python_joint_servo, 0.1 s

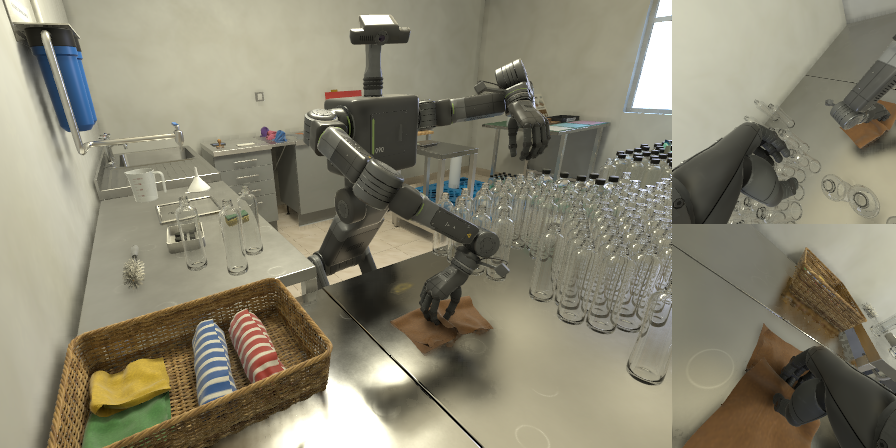R joints 74 11 -115 65 77 -95 166, 457 -161 14, -1 -1 -100, -26 -97 2, 16, tips 16 36 122, 21 65 124, 4 68 125, -13 65 122, -27 67 109. L joints 100 53 -76 120 81 -78 44, 429 148 393, 0 0 -100, -90 43 0, 31, tips 15 -24 124, 21 -70 125, 4 -70 125, -12 -70 122, -28 -72 109. Torso joints 362. Base. Camera 944 -806 604, -77 52 -38, 57 82 -4
right.servo_j([1.300, 0.185, -2.005, 1.142, 1.342, -1.666, 2.906])
right.gripper.move(0.016)
right.move_thumb(0.016, 0.036, 0.122)
right.move_index(0.021, 0.065, 0.124)
right.move_middle(0.004, 0.068, 0.125)
right.move_ring(-0.013, 0.065, 0.122)
right.move_little(-0.027, 0.067, 0.109)
left.servo_j([1.745, 0.920, -1.335, 2.090, 1.406, -1.364, 0.767])
left.gripper.move(0.031)
left.move_thumb(0.015, -0.024, 0.124)
left.move_index(0.021, -0.070, 0.125)
left.move_middle(0.004, -0.070, 0.125)
left.move_ring(-0.012, -0.070, 0.122)
left.move_little(-0.028, -0.072, 0.109)
torso.move(0.362)
base.move(0.000, 0.000, 0.000)

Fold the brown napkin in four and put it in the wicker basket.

right.servo_j([1.297, 0.184, -2.006, 1.139, 1.341, -1.662, 2.904])
right.move_thumb(0.016, 0.035, 0.123)
right.move_index(0.021, 0.064, 0.124)
right.move_middle(0.004, 0.066, 0.124)
right.move_ring(-0.013, 0.063, 0.122)
right.move_little(-0.027, 0.065, 0.109)
left.servo_j([1.744, 0.919, -1.335, 2.089, 1.406, -1.364, 0.766])
left.gripper.move(0.030)
left.move_little(-0.028, -0.073, 0.109)
